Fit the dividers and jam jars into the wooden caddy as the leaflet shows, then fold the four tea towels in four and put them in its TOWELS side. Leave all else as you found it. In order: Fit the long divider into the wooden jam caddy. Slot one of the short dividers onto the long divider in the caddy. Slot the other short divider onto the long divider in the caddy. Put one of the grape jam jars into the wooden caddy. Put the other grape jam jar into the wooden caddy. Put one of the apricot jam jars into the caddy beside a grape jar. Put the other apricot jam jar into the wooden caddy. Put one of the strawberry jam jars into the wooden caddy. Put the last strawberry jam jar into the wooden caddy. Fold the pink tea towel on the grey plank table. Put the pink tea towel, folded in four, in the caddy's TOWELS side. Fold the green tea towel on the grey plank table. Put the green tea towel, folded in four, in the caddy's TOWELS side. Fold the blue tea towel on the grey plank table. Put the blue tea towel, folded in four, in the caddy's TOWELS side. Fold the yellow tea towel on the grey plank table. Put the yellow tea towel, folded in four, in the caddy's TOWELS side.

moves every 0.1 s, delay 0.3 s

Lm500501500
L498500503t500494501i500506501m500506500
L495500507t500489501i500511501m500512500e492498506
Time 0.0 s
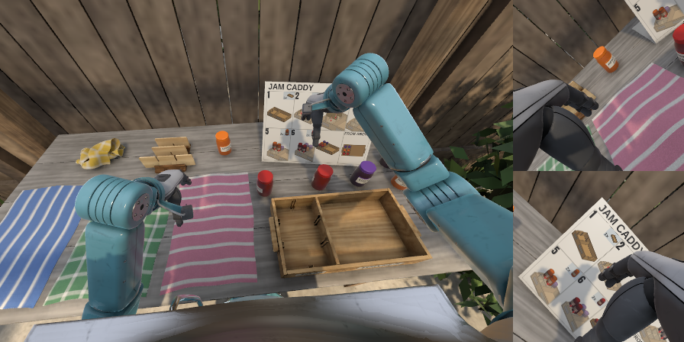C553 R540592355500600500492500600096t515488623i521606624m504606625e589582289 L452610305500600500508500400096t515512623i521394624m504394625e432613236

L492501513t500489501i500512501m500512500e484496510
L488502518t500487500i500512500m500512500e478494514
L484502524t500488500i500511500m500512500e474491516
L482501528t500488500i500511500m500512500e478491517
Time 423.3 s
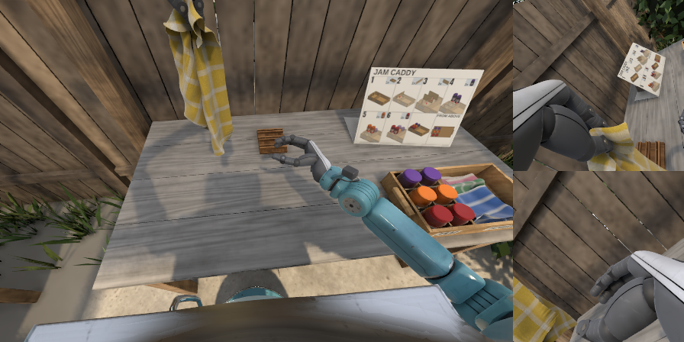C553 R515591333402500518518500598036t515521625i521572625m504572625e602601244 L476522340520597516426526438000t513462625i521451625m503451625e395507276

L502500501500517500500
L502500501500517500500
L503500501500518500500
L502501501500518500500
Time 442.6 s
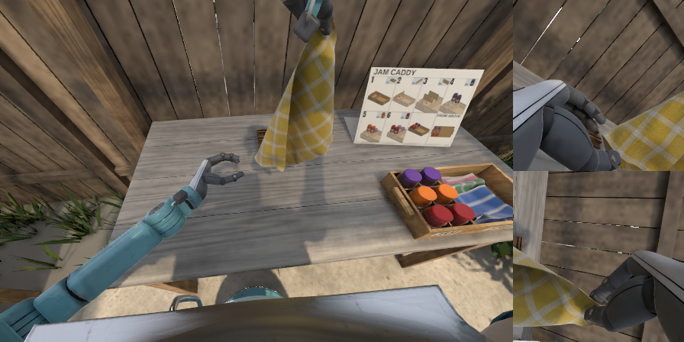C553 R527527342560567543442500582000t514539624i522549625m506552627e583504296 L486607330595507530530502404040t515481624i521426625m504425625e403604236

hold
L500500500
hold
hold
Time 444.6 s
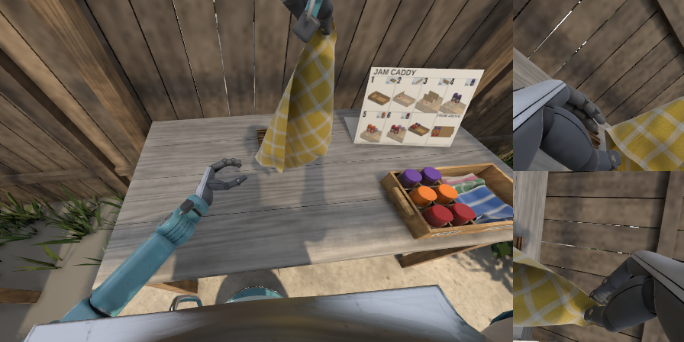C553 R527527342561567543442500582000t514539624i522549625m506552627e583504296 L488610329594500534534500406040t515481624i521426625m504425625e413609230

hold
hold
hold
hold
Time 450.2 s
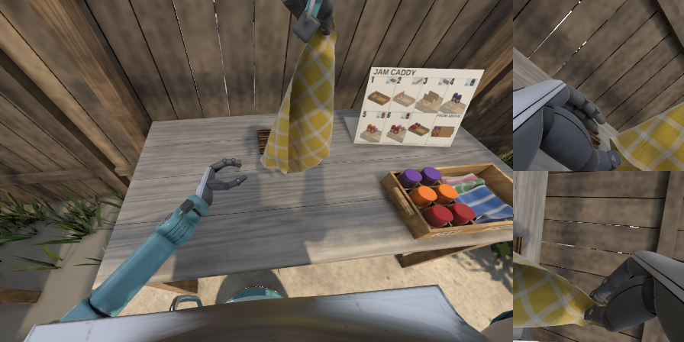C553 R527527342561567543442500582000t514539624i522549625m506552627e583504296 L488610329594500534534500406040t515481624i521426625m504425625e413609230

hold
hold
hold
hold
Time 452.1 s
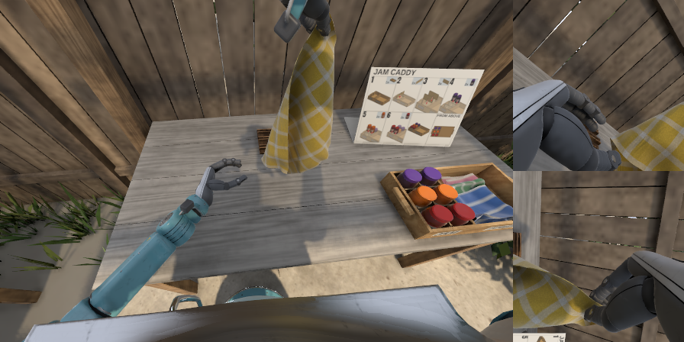C553 R527527341564568537451499587000t514539624i522549625m506552627e580500295 L488610329594500534534500406040t515481624i521426625m504425625e413609230

R498500499500515503500e480486493
R498500499500515503500e480487493
R498500499500515502500e480488493
R498500499500515502500e480489493
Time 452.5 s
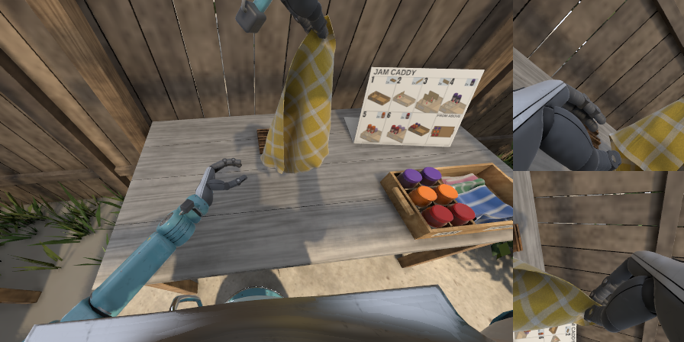C553 R526527340567571523470497595000t514539624i522549625m506552627e572493292 L488610329594500534534500406040t515481624i521426625m504425625e413609230

R498500499500514503500e480491493
R497500499501514503500e480492492
R497500499501515503500e480494493
R498500499500515503500
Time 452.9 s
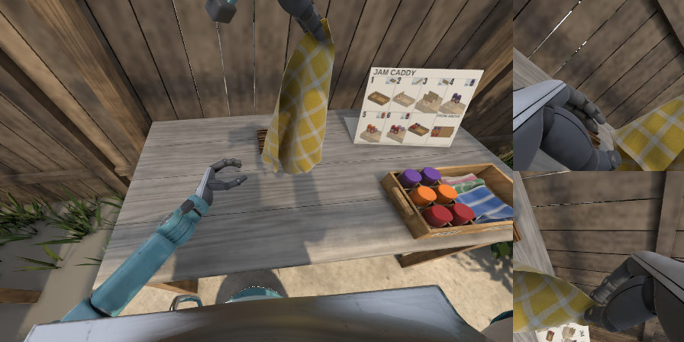C553 R525528339568573508492497600000t514539624i522549625m506552627e564488290 L488610329594500534534500406040t515481624i521426625m504425625e413609230

R498500499500515503500e482498497
R499501499500515502500e481497495
R498500498500514502500
R498500498500514503500
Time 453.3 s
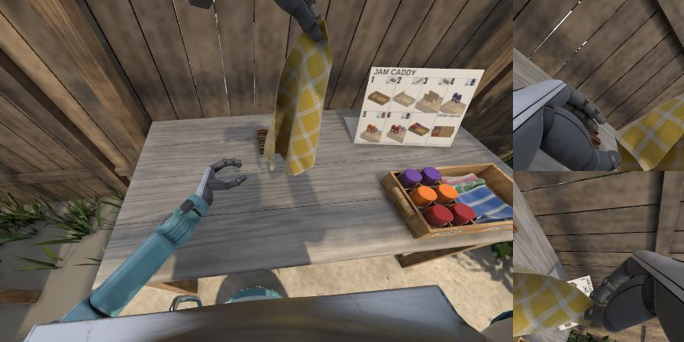C553 R524527338565576494513496599000t514539624i522549625m506551627e556486287 L488610329594500534534500406040t515481624i521426625m504425625e413609230

R499500499500515503500
R499500499500515503500
R499500499500515502500e485504500
R499500499500515502500e483501495
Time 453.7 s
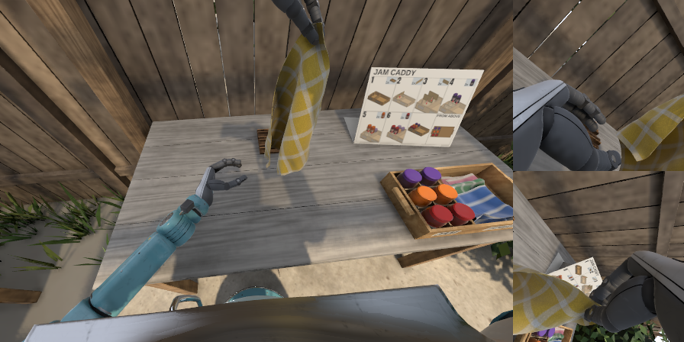C553 R523528337559578481534497594000t514540624i522549625m506551627e549486287 L488610329594500534534500406040t515481624i521426625m504425625e413609230

R499500499501513502500e484499494
R499500499501511502500e487500495
R499500499500508502500
R499500499500505501500e492500497
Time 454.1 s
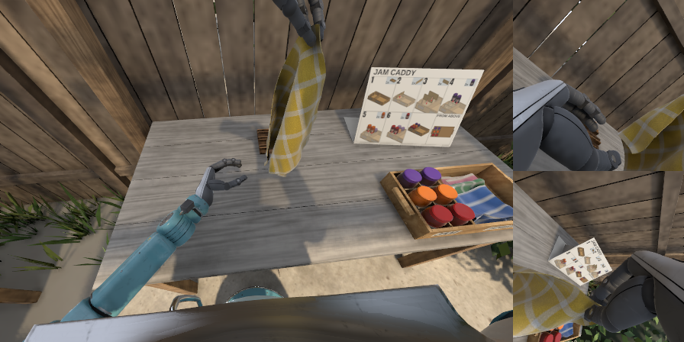C553 R522528336551580469554499584000t514540624i522549625m506551627e543488287 L488610329594500534534500406040t515481624i521426625m504425625e413609230

hold
R500499500500501500500
hold
hold
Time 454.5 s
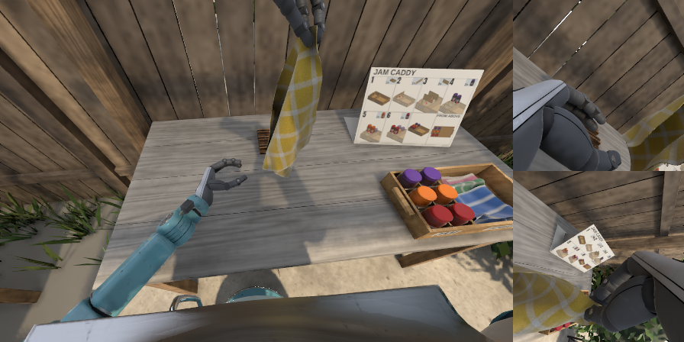C553 R521528335544582464564500577000t514540624i522549625m506551627e539488286 L488610329594500534534500406040t515481624i521426625m504425625e413609230

hold
hold
L502500499
L506499497501502500500
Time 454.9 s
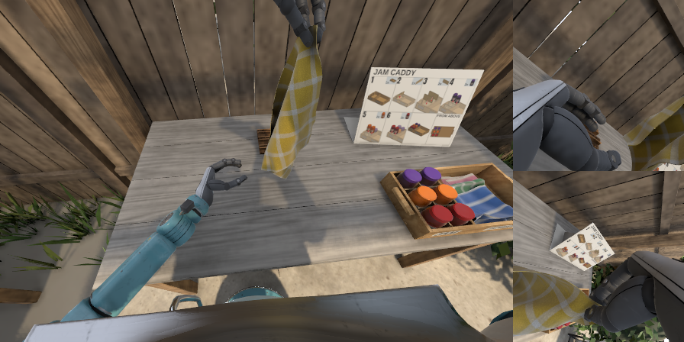C553 R521528335544582463564500577000t514540624i522549625m506551627e538488285 L488610329594500534534500406040t515481624i521426625m504425625e413609230

L512497493503504499500
L517494489504507497500
L523491484506509496500
L526486481508510494500e507503501
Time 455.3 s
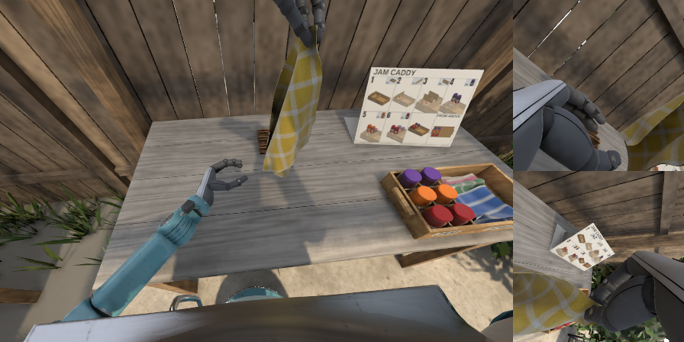C553 R521528335544582463564500577000t514540624i522549625m506551627e538488285 L489610329594500533533500406040t515481624i521426625m504425625e413610230

L528482478510509492500e509503501
L527476477512508490500e510503501
L524472476514505488500e512504500
L519470478515502486500e514504500
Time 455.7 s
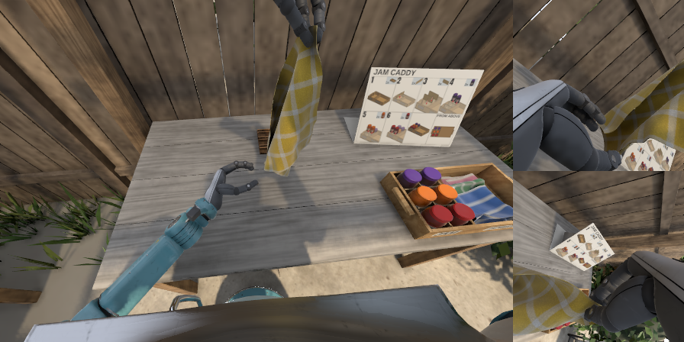C553 R521528335544582463564500577000t514540624i522549625m506551627e538488285 L498606322597492521522506403040t515481624i521426625m504425625e416611230

L512468482515497485500e515504501
L506468486514492483500e515503501
L499472492511486483500e516503501
L493478498507481484500e517503501
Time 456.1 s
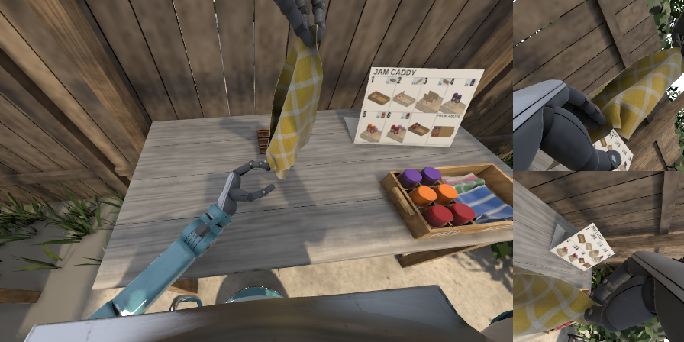C553 R521528335544582463564500577000t514540624i522549625m506551627e538488285 L508594312596473511517522404040t515481624i521426625m504425625e421612230

L489486503502477486500e517503501
L487495508496474489500e517502501
L486504511491472492500e517502501
L488514512486473496500e517501501
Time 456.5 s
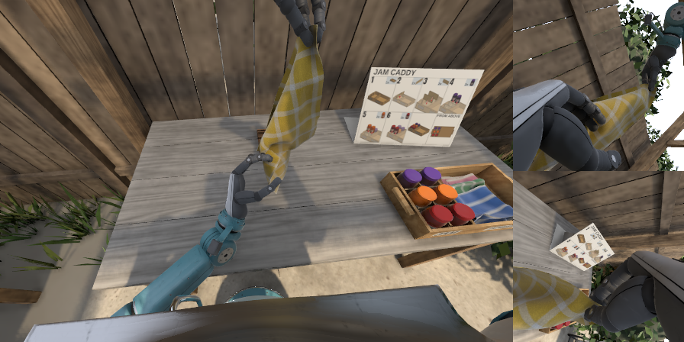C553 R521528335544582463564500577000t514540624i522549625m506551627e538488285 L507581309583449521540530414040t515481624i521426625m504425625e428613230

L490523512481475500500e516501500
L493529510478478503500e515501500
L496532507476481505500e514501500
L499533504476484506500e513500500
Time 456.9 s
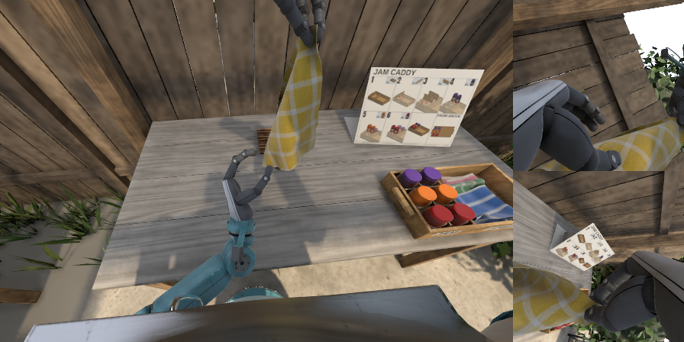C553 R521528335544582463564500577000t514540624i522549625m506551627e538488285 L501582314562444555573515433040t515481624i521426625m504425625e434614230

L501532501478488507500e511500500
L503530499480492508500e508500500
L503525498483495507500e507500500
R500500500 L503518497487497505500e505499500
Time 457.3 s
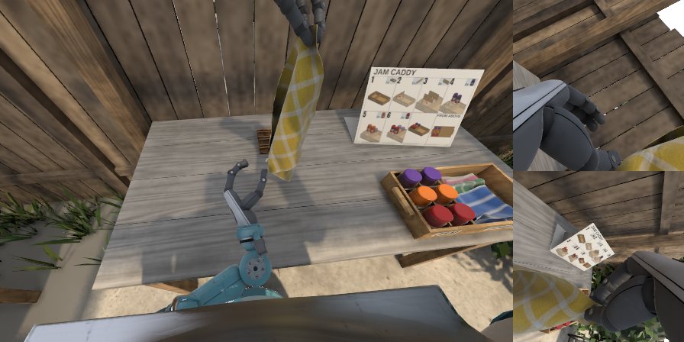C553 R521528335544582463564500577000t514540624i522549625m506551627e538488285 L498596318545471585589501454040t515481624i521426625m504425625e440614230

L502511498492498503500e503500500
L501505499
hold
L500499500500500500500
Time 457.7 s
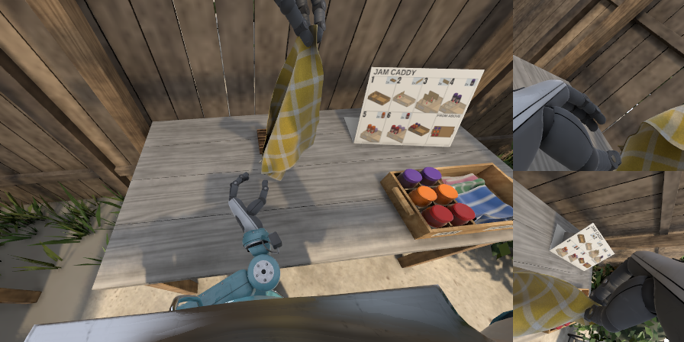C553 R521528335544582463564500577000t514540624i522549625m506551627e538488285 L499608318538497592592500462040t515481624i521426625m504425625e443614230

hold
hold
hold
hold
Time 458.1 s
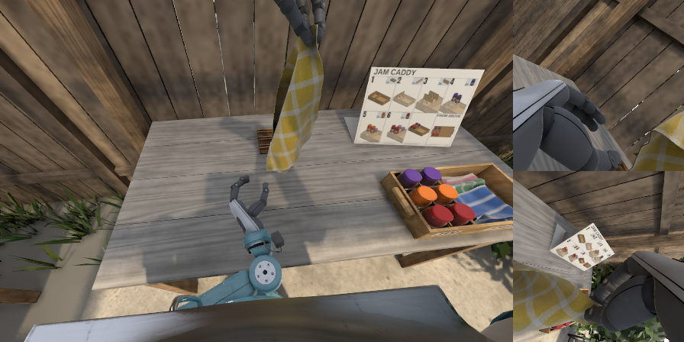C553 R521528335544582463564500577000t514540624i522549625m506551627e538488285 L499609317538500593593500462040t515481624i521426625m504425625e443614230

hold
hold
hold
hold
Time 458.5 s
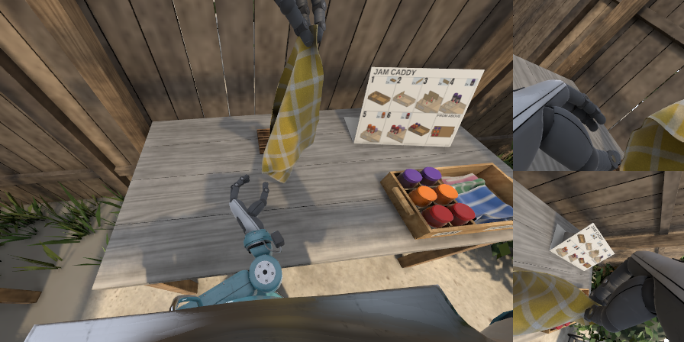C553 R521528335544582463564500577000t514540624i522549625m506551627e538488285 L499609317538500593593500462040t515481624i521426625m504425625e443614230

hold
hold
hold
hold
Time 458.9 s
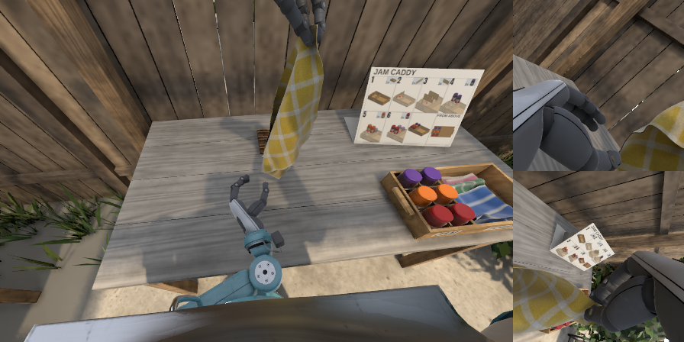C553 R521528335544582463564500577000t514540624i522549625m506551627e538488285 L499609317538500593593500462040t515481624i521426625m504425625e443614230

hold
hold
hold
hold
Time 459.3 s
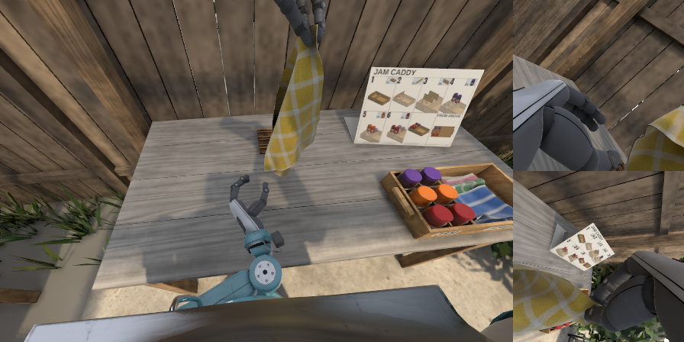C553 R521528335544582463564500577000t514540624i522549625m506551627e538488285 L499609317538500593593500462040t515481624i521426625m504425625e443614230

hold
hold
hold
hold
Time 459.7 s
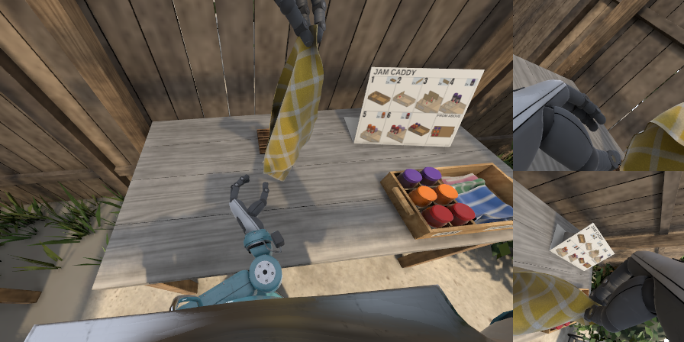C553 R521528335544582463564500577000t514540624i522549625m506551627e538488285 L499609317538500593593500462040t515481624i521426625m504425625e443614230

hold
hold
hold
hold
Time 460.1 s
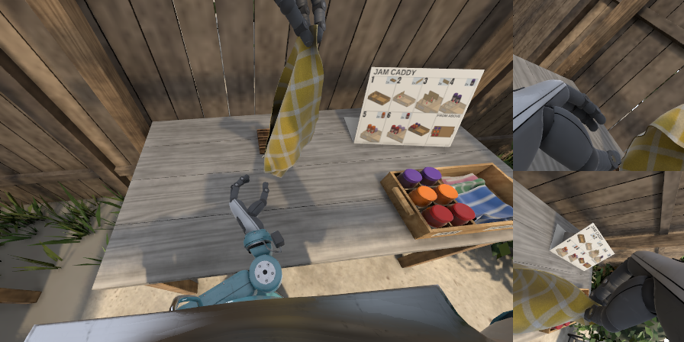C553 R521528335544582463564500577000t514540624i522549625m506551627e538488285 L499609317538500593593500462040t515481624i521426625m504425625e443614230

hold
hold
hold
hold
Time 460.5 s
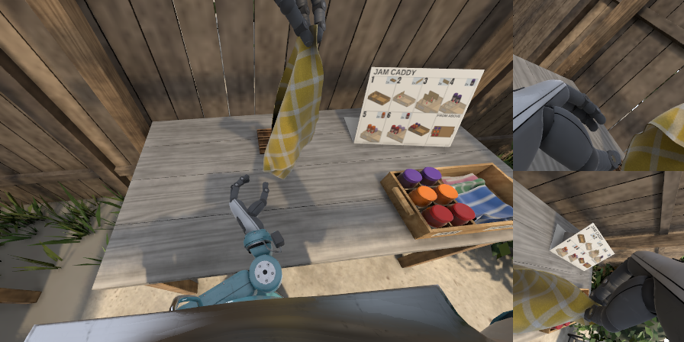C553 R521528335544582463564500577000t514540624i522549625m506551627e538488285 L499609317538500593593500462040t515481624i521426625m504425625e443614230

hold
hold
hold
hold
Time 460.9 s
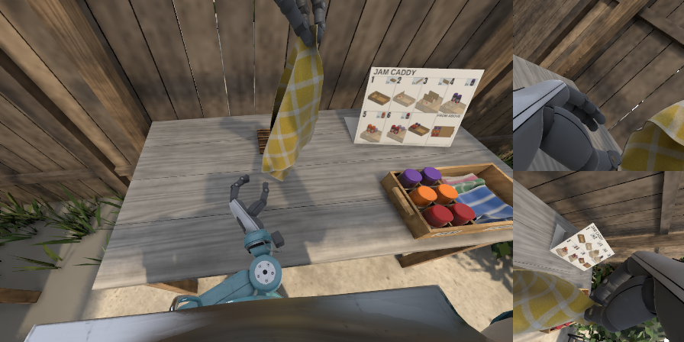C553 R521528335544582463564500577000t514540624i522549625m506551627e538488285 L499609317538500593593500462040t515481624i521426625m504425625e443614230

hold
hold
hold
hold
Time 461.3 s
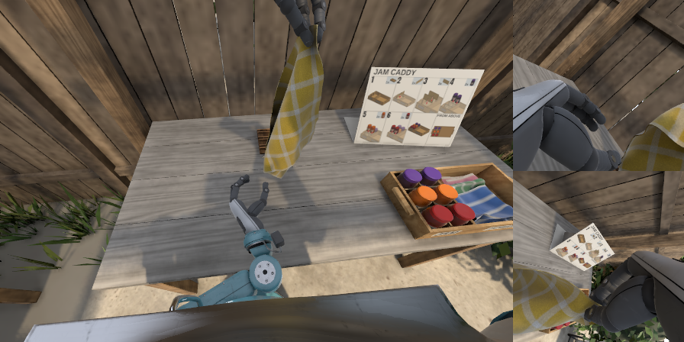C553 R521528335544582463564500577000t514540624i522549625m506551627e538488285 L499609317538500593593500462040t515481624i521426625m504425625e443614230

hold
hold
hold
hold
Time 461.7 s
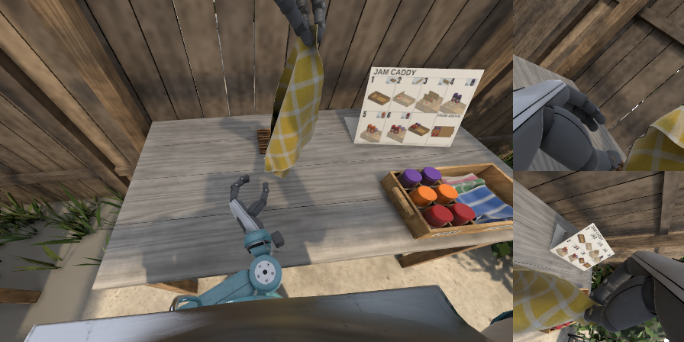C553 R521528335544582463564500577000t514540624i522549625m506551627e538488285 L499609317538500593593500462040t515481624i521426625m504425625e443614230

hold
hold
hold
hold
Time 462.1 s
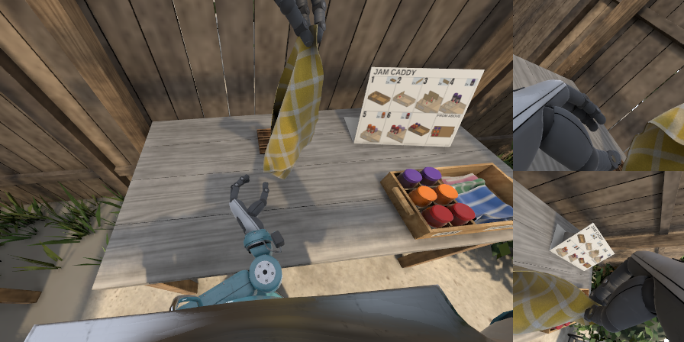C553 R521528335544582463564500577000t514540624i522549625m506551627e538488285 L499609317538500593593500462040t515481624i521426625m504425625e443614230

hold
hold
hold
hold
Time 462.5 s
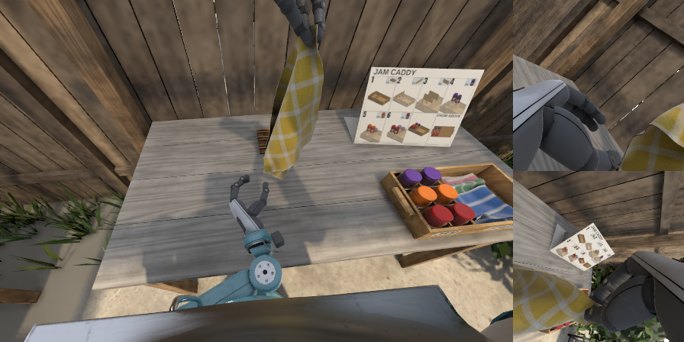C553 R521528335544582463564500577000t514540624i522549625m506551627e538488285 L499609317538500593593500462040t515481624i521426625m504425625e443614230

hold
hold
hold
hold
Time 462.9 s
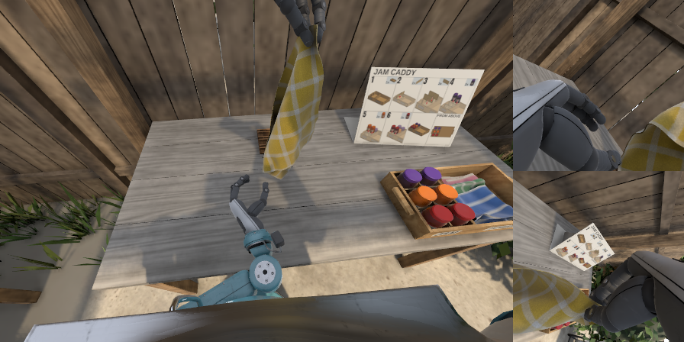C553 R521528335544582463564500577000t514540624i522549625m506551627e538488285 L499609317538500593593500462040t515481624i521426625m504425625e443614230

hold
hold
hold
hold
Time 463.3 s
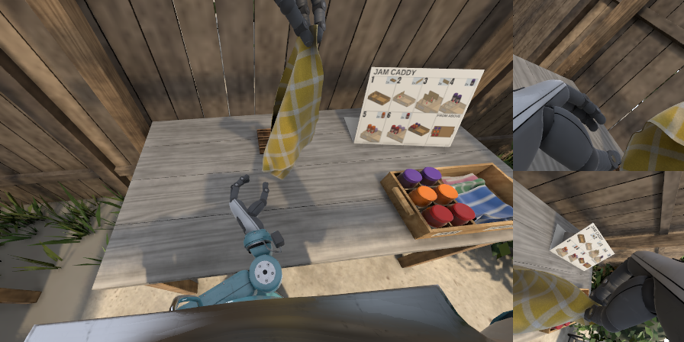C553 R521528335544582463564500577000t514540624i522549625m506551627e538488285 L499609317538500593593500462040t515481624i521426625m504425625e443614230

hold
hold
hold
hold
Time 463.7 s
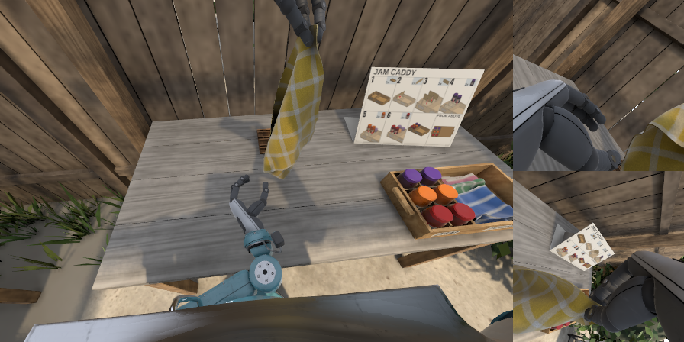C553 R521528335544582463564500577000t514540624i522549625m506551627e538488285 L499609317538500593593500462040t515481624i521426625m504425625e443614230

hold
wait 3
L497501501500502500500t500498500i500501500m500501500
L493501503500505500500t501490498i500506499m500504499
L488500506500509500500t500498500i500502500m500501500
